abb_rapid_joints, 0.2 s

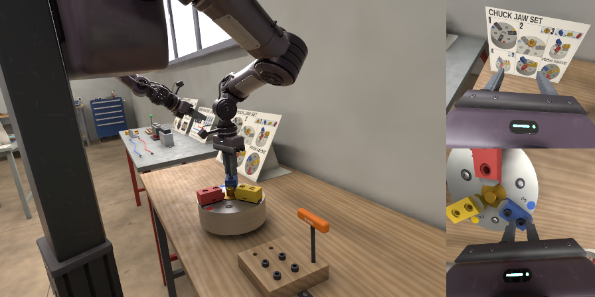R joints 52 9 -85 77 -78 -36 157, 383 24 921, 0 0 -100, 9 100 0, 22. L joints 86 82 -131 106 11 -15 -95, 540 374 1060, 81 -15 -57, -18 -98 0, 70. Torso joints 935. Base. Camera -198 -628 1232, 63 73 -26, 74 -67 -10
T_ROB_R: MoveAbsJ [51.6,9.4,-85.1,77.4,-77.9,-36.5,157.4], vmax, fine, tool0;
T_ROB_R: g_MoveTo 21.5;
T_ROB_L: MoveAbsJ [85.9,82.1,-131.1,106.3,10.8,-14.5,-95.0], vmax, fine, tool0;
T_ROB_L: g_MoveTo 69.9;
Set_torso [935.3];
Set_base [0.0,0.0,0.0];

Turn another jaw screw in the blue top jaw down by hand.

T_ROB_R: MoveAbsJ [53.1,9.3,-87.2,77.5,-77.0,-34.7,145.9], vmax, fine, tool0;
Set_base [0.1,0.0,0.0];
